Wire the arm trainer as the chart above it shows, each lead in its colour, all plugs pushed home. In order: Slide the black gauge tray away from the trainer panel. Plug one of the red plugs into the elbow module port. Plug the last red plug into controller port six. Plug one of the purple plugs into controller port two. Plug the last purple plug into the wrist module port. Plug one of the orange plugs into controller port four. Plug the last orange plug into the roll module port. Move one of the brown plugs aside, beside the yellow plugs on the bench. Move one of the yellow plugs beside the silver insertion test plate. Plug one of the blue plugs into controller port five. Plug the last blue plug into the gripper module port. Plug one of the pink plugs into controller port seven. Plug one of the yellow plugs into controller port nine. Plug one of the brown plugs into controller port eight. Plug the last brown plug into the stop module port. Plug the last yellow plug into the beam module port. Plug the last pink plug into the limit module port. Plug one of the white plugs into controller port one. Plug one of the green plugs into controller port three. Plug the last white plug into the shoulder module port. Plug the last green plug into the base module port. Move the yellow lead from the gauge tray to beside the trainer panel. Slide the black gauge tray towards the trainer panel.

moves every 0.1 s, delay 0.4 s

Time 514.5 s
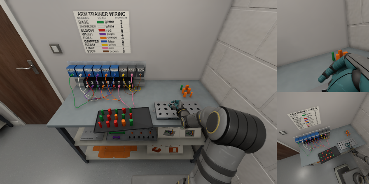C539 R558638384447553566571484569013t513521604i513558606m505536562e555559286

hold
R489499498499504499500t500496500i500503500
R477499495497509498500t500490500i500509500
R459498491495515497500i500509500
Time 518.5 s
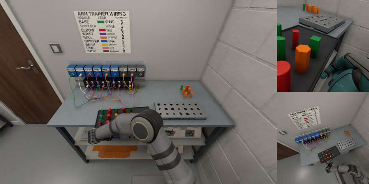C540 R472664349495585552600500509028t511511604i512568605m505536562e507579302

R501500517
R501500512t504500501
Ri501501500
hold
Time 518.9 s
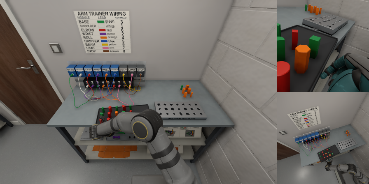C540 R472665355495585552600500509028t511511604i512567605m505536562e508581303

Rt504501500i501501500
hold
Rt504501500
hold
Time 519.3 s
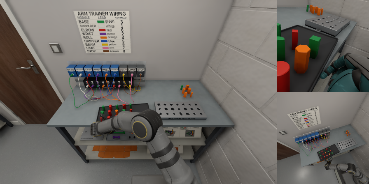C540 R472665357495585552600500509029t512510605i513567605m505536562e508581304

R501499504t505501500
R501499507
R501498510
R501498513
R502498515
R502499516
